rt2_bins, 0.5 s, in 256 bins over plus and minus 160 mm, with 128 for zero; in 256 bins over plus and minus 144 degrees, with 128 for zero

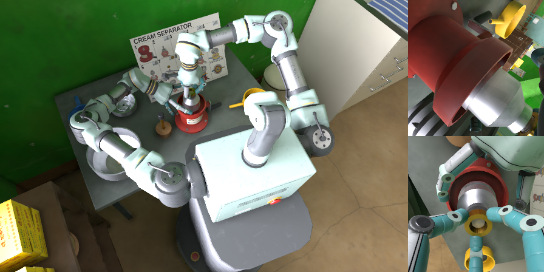R 441 46 208, 1 -1 -100, 82 -57 1, 30, tips 0 -19 146, 20 12 146, -22 13 146. L 450 58 121, -38 -78 -50, 67 -61 43, 142, tips 0 82 147, 97 -56 128, -58 -34 147. Base. Camera -196 236 1055, 45 -18 -88, -33 -94 3

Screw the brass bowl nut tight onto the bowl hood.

0 128 128 128 128 128 128 229 128 128 128 128 128 128 128 128 128 128 127 128 128 128 128 0 128 129 126 128 128 128 145 138 129 128 128 128
